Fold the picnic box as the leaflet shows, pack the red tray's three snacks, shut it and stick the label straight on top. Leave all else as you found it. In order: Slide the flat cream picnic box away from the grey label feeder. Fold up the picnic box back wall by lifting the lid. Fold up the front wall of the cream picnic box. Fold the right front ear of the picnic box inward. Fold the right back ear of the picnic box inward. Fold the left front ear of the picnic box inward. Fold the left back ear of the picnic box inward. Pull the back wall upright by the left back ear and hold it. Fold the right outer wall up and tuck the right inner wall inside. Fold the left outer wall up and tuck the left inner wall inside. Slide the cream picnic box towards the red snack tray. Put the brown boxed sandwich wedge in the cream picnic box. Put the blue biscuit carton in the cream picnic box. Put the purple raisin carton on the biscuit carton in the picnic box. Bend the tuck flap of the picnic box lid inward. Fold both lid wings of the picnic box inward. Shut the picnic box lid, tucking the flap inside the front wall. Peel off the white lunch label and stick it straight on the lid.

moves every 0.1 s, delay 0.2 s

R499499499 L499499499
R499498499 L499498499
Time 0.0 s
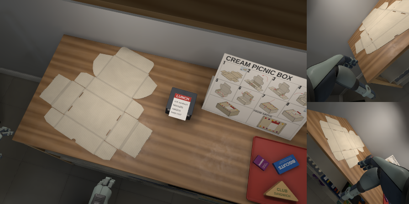C568 R463713255500600501521500598080t513490603i518589604m503590605r489590602e468689173 L361736303499600499479499402081t513510603i518411604m503411605r489410602e306682232

R499494499e500494501 L499494499e501495501
R499488499e500488501 L499488499e500489501
R499483499e501483501 L499483499e500483501
R499479499e500480501 L499479499e501480501
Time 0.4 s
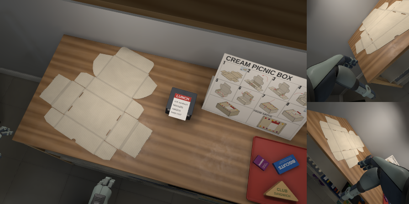C568 R463711255500600500521500598080t513490603i518589604m503590605r489590602e468688174 L361734303499600499479499402081t513510603i518411604m503411605r489410602e306681232

R499475499e498477502 L499475499e502479500
R499473499e496476502 L499474499e502479500
R498475499e497478502 L499476499e502480500
R498479499e500480502 L499479499e501481501
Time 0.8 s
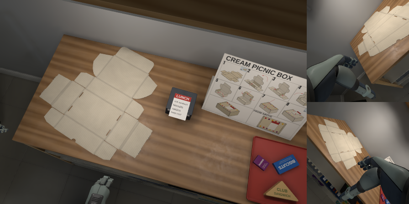C568 R463701255500600501521500598080t513490603i518589604m503590605r489590602e468679174 L361724303499600499479499402081t513510603i518411604m503411605r489410602e306673232

R499480499e501480501 L499480499e500480501
R500480499e500480501 L499480499e500480501
R499478499e499479501 L499479499e501480501
R498479499e500479501 L499479499e501480501
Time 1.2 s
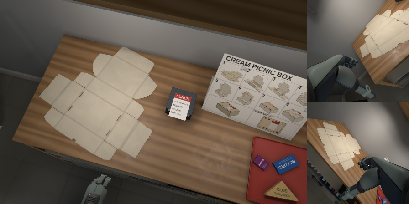C568 R463692255500600501521500598080t513490603i518589604m503590605r489590602e467669174 L361714303499600499479499402081t513510603i518411604m503411605r489410602e306663231

R498479499e501480501 L499480499e501480501
R499479499e500480501 L499480499e501480501
R499479499e500480501 L499479499e501480501
R499480499e500480501 L499479499e500481501
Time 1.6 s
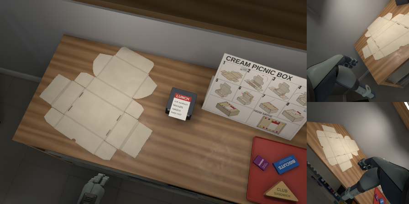C568 R463682255500600501521499598080t513490603i518589604m503590605r489590602e467660174 L361705303499600499479499402081t513510603i518411604m503411605r489410602e306654231

R499479499e500480501 L499479499e501481501
R499478499e499479501 L498479499e501480501
R499480499e500480501 L498480499e500481501
R499480499e501481501 L499480499e500481502
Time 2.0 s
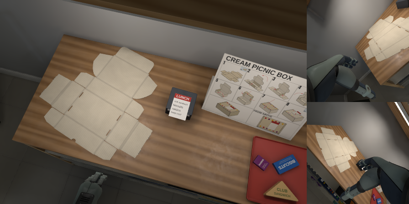C568 R463672255500600500521500598080t513490603i518589604m503590605r489590602e467649174 L361695303499600499479499402081t513510603i518411604m503411605r489410602e306643231

R499480499e501481501 L499480499e501481502
R499482499e502482501 L499483499e500481502
R499487498e504485501 L499487499e499484503
R498492499e502491501 L499492499e500490502
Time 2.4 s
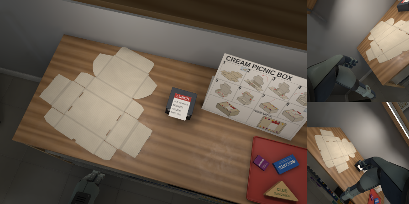C568 R463665255500600501521500598080t513490603i518589604m503590605r489590602e467642174 L361688303499600499479499402081t513510603i518411604m503411605r489410602e306636232

R499497499
R499499499
L499499499
hold
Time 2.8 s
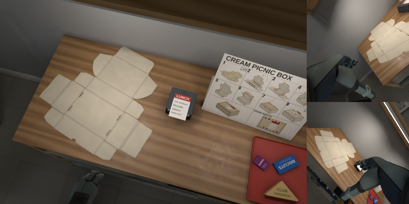C568 R463663255500600500521500598080t513490603i518589604m503590605r489590602e468638173 L361685303499600499479499402081t513510603i518411604m503411605r489410602e306632232

hold
B502499499
B509494497
B520486494
B531478490
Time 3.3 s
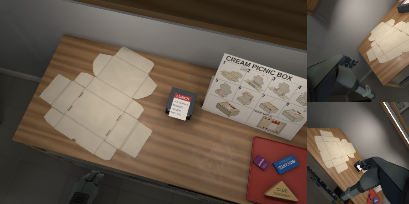C568 R463662255500600501521499598080t513490603i518589604m503590605r489590602e468638174 L361685303500600499478499402081t513510603i518411604m503411605r489410602e306632232

B540473487
B547468485
B549466484
B549466484
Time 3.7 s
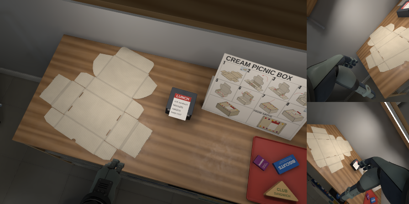C568 R482663266500600500525500597080t513490603i518589604m503590605r489590602e484638184 L382685318499600499475499403081t513510603i518411604m503411605r489410602e325632249

B545468485
B540472487
B533477489
B525483492
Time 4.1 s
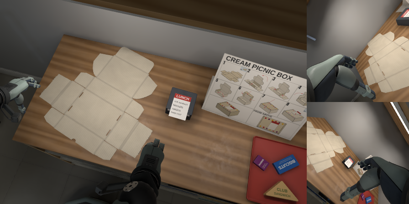C568 R504663277499600500529500596080t513490603i518589604m503590605r489590602e499638193 L406685333499600499471499404081t513510603i518411604m503411605r489410602e342632264

B514491495
hold
hold
hold
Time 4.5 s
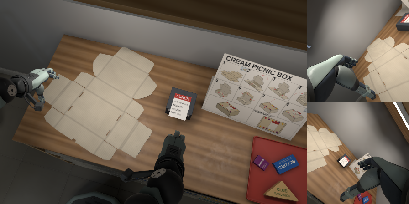C568 R514663281499600500531500595080t513490603i518589604m503590605r489590602e510638198 L418685340499600499469499405081t513510603i518411604m503411605r489410602e354632273

hold
hold
hold
hold
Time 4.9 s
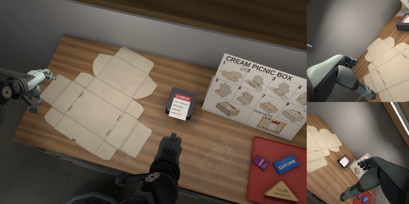C568 R512662280500600501531499595080t513490603i518589604m503590605r489590602e510638198 L416685338500600499469499405081t513510603i518411604m503411605r489410602e354632273

hold
hold
R493518508500502500500e503503505 L492515510499502500500
R489538519499503501500e506505509 L487533523499504501500
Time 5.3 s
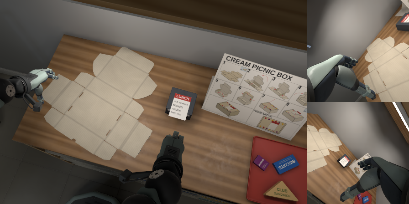C568 R513662281500600500531500595080t513490603i518589604m503590605r489590602e510638199 L417685339499600499469499405081t513510603i518411604m503411605r489410602e355632274

R487545525498503501500 L485540530498504501500
R486545524498504501500 L484539530498504500500
R486543521499504501500 L484536527499504500500
R486542518499503500500 L484536524499504501500
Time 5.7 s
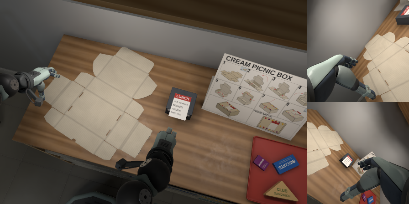C568 R509678289499600498535502593080t513490603i518589604m503590605r489590602e512640202 L412699349498600497464496407081t513510603i518411604m503411605r489410602e353637280

R487542518499503500500 L484536524499504501500
R487543520499504501500 L485536526499504500500
R487544522499504501500 L485537527499504500500
R488544522499504501500e497512535 L485538527499504500500
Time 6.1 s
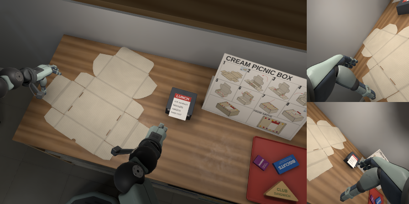C568 R504697298498600496541504591080t513490603i518589604m503590605r489590602e513643212 L406715360497600495458494410081t513510603i518411604m503411605r489410602e351646289

R488544521499503501500e496514536 L485537526499504501500
R488543520499503500500e493514536 L485536526499504501500
R488543520499504500500e490516537 L485536525499504500500
R487543521499504501500 L486537525499504500500
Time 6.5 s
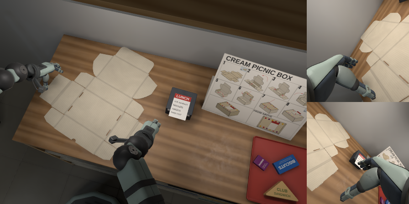C568 R498720310496600494546507589080t513490603i518589604m503590605r489590602e511648230 L399734374495600492452491413081t513510603i518411604m503411605r489410602e353661299

R487543521499504501500 L487539524499504501500
R489543521500503500500 L490541520499503500500
R490545519500503500500 L495544513500502500500
R492545516499503501500 L499542507
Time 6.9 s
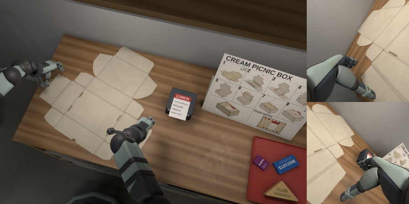C568 R493737318495600492551509586080t513490603i518589604m503590605r489590602e507654242 L394749384494599491447489416081t513510603i518411604m503411605r489410602e357673304

R496547511 L501529502
R500545506 L500515498
R501531502 L500508497
R501516499 L500507497
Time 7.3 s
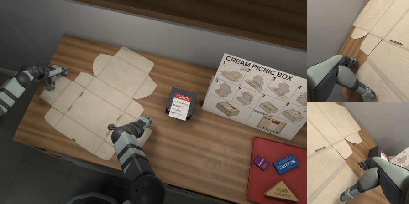C568 R490758326494599491553511584080t513490603i518589604m503590605r489590602e502666255 L393765388494599490446489417081t513510603i518411604m503411605r489410602e363690307

R500508499 L500503497
R500508499e501510503 L500503497
R500506499
hold
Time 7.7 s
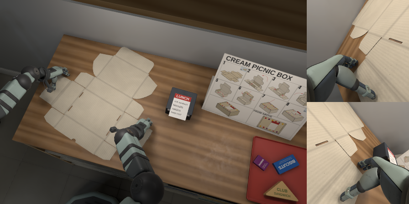C568 R491765326494600492553510584080t513490603i518589604m503589605r489590602e501673258 L393767388495600492446490416081t513510603i518411604m503411605r489410602e363692307

hold
R497503496 L497502495
R495502494 L495502492m500499501
R493502493m501500501 L494502490m500500501
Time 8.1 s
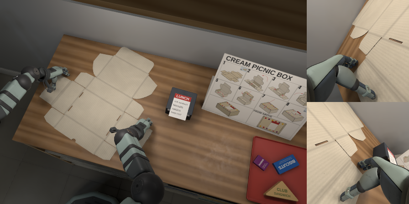C568 R491765326495600493553509584080t513490603i518589604m503589605r489590602e501674258 L393767388495600492446490416081t513510603i518411604m503411605r489410602e363693307

R493501492 L492501488498499501500
R493501490499497501500m502495502 L489501481498497501500m500505501
R495501488499496501500 L486501474499496500500m500506501
R495501487499495501500m501493502 L485501470499495500500m500507501e470484495
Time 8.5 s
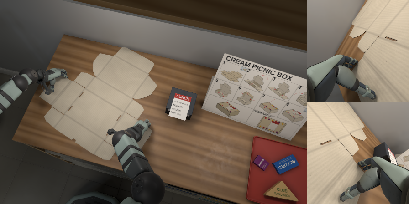C568 R488765323495600493552509585080t513490603i518589604m503595604r489590602e502672257 L390767383495600492448490415081t513510603i518411604m503405604r489410602e356685306

R495501486499495500500m500492502 L486501469498495501500m500507501
R496501486498495500500m500492502 L486501469498495501500m500506501
R497501487498495501500m500492501 L487501469499495501500m500506501
R497501487499495501500m500493501 L487501469499495501500
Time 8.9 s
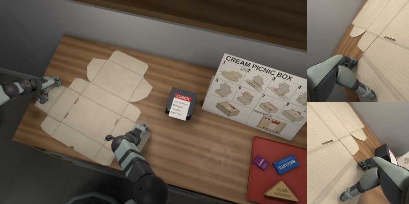C568 R486765319496600493546508588080t513490603i518590604m504591605r489590602e504671255 L384767371496600491454490412081t513510603i518410604m503410605r489410602e343677303

R497502486499495501500 L488501469499496500500
R497501486499495501500 L489501469498495500500m500504502
R497501486499495501500 L489501469498495501500
R498501487499495500500 L489501468499495501500
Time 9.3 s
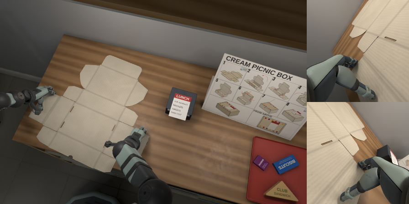C568 R485765315496600493540508591080t513490603i518589604m504589605r489590602e506670253 L380767361497600491459491409081t513510603i518411604m503411605r489410602e335674300

R498501487498495500500m499496501 L490502467499495501500m500504501
R498501486498495501500m499497501 L491502468498495500500
R498501486499495501500 L491501468498495500500
R499502486499495500500 L491501467498496501500e487500492
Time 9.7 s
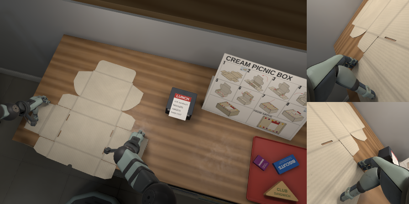C568 R484765310497600492533509594080t513490603i518589604m503588605r489590602e509669250 L376766348497600491466491406081t513510603i518411604m503410606r489410602e327671296

R499501486499496500500 L492501467499496501500e487501492
R499501486499496501500 L493502468499495501500m500504500e489500493
R499501487499495501500 L494501468499495501500
R500501488499496500500m500497500 L495501472498496500500
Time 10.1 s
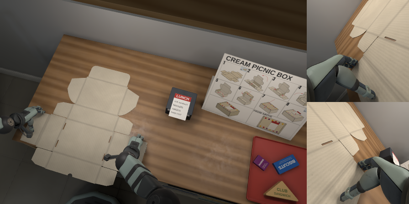C568 R483765305497600492526508596080t513489603i518589604m503589606r489590602e512668246 L372766334498600491474491404081t513511603i518411604m503411606r489410602e319670290

R499498491499497500500 L497498480498497500500
R494482499500497500500m501497500e500492495 L498481493499499500500
R486467507502496500500t500502501i500498501r500498500e494484497 L501465508501502500500m500501500
R470475511504493499500t500504501e484487510 L503469524504507499500m500497500
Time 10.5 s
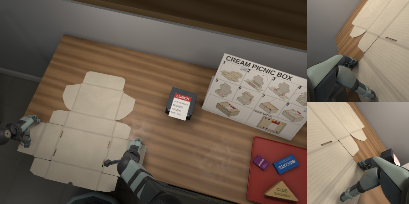C568 R482762302498600492521508597080t513489603i518589604m503586606r489590602e514666243 L371763326498599490478489403081t513511603i518411604m503414606r489410602e316668287

R456491514506491498500t500501500i500499500r500499500e476496523 L503482537507511498500
R450501516507490498500t500503501i500499500r500499500 L503494544508513497500
R450503516508490499500t500501501i500498501r500499500 L503501546508513497500
R450504514509490499500t500503501i500497501r500498500 L504502547509514497500
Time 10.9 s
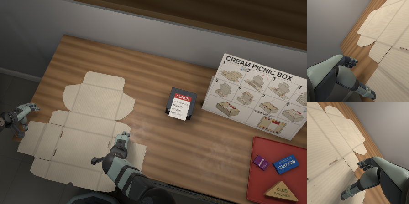C568 R466756309501600500508500600080t513492604i518587605m504586606r490588602e504663251 L372755341500600498464499407081t513511603i518411604m503411606r489410602e314667285

R455503512508491499500t500508502i500493502m500497500r500498500 L505501545510514497500
R472501507505494499500t499500500i500499500m499499500 L505501545510514496500
Rt500498500 L505502545510514496500
R501500499 L505503545509514497500
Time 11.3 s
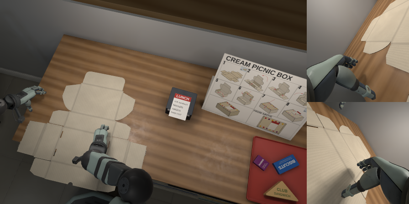C568 R447758315502599510496490599073t513497605i518582606m504584606r490586602e492665260 L374756363507599511445513417081t513511603i518411604m503411606r489410602e319673291

L505502545509513497500
L504502545509513497500
L503502541509512497500
L501501525506508498500
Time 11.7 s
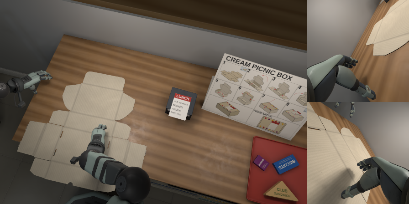C568 R447758315502599511495489599079t513493604i518585605m503585606r490586602e492665260 L377757381514597520432524431081t513511603i518411604m503411606r489410602e326679297

L500499509
hold
hold
hold
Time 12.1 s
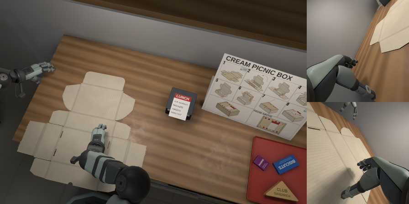C568 R447758315502599511495489599079t513493604i518585605m503585606r490586602e492665260 L378758391519595525426530440081t513511603i518411604m503411606r489410602e334690302

hold
hold
hold
R501499498 L501498498
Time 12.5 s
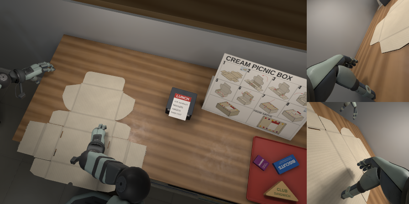C568 R447758315502599511495489599079t513493604i518585605m503585606r490586602e492665260 L377758391518595525426530440081t513511603i518411604m503411606r489410602e334690302

R501498497 L501497497
hold
hold
R501500499
hold
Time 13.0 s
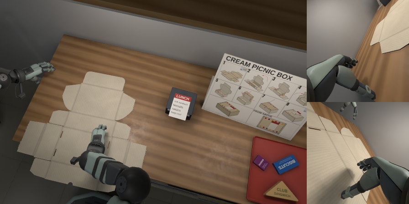C568 R447758314502599511495489599079t513493604i518585605m503585606r490586602e492665260 L378758391518595525426530440081t513511603i518411604m503411606r489410602e334689302

B497500500
B486500500
B471500501
B460500501
B458500501
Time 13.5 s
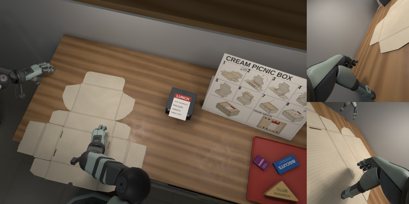C568 R447758313502599510495490599079t513493604i518585605m503585606r490586602e492665258 L377759390518595525426530439081t513511603i518411604m503411606r489410602e333689300

B465500501
L503501501500500500500 B481500501
hold
hold
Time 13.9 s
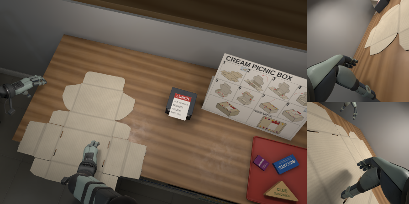C568 R441757295502599512495488599079t513493604i518585605m503585606r490586602e486665242 L370756371519595526427531440081t513511603i518411604m503411606r489410602e327689284

L501503503
hold
hold
hold
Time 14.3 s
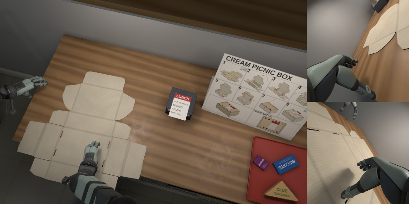C568 R441759297502599510495490599079t513493604i518585605m503585606r490586602e486665242 L371759373518595525426530439081t513511603i518411604m503411606r489410602e328690283

hold
hold
hold
hold
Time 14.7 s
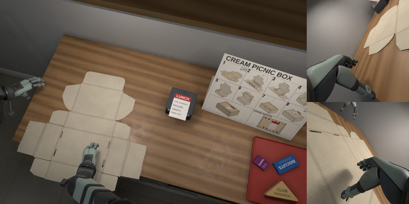C568 R441758295502599511495489599079t513493604i518585605m503585606r490586602e486665241 L370757371519595526427531439081t513511603i518411604m503411606r489410602e327689283

Lt508495502i500497499m500498500
Lt533475500i502487494m500491498r500496499
Lt549449488i503479488m500481496r498486494
Lt542429471i504476483m500467484r497480490
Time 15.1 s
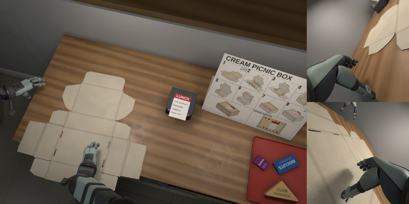C568 R441758295502599511495489599079t513493604i518585605m503585606r490586602e486665241 L371758371519595525427531439081t514510603i518410604m503411606r489410602e327689283

Lt508424460i503480482r497478486
Lt488446469i502486486m500481486r498486490
Li501493492m500491492r499492493
Lr499493493
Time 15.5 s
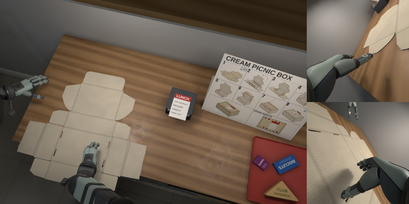C568 R441758296502599511495489599079t513493604i518585605m503585606r490586602e486665241 L371758371518595525427531439046t568442579i521386589m503380594r487391593e327689283

Lt493496498i500500499r499494494
R502506499503500500500 L504511499t496498499i500500499
R505516500506500499500 L509528500i500500499
R505517499507501498500 L513539500t499499500i500500499
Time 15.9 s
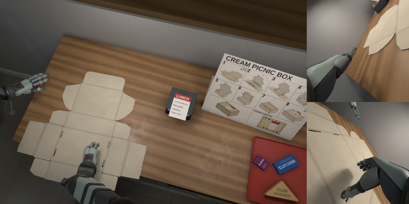C568 R441758295502599511495489599079t513493604i518585605m503585606r490586602e486665241 L371758371518595526427531439025t550415563i522382584m503372586r486380583e327689283

R502511498507501499500 L514540501i501497496
R500507497506500499500 L510529499
R500506497506500499500 L506514497
R500506496504500499500 L503507497
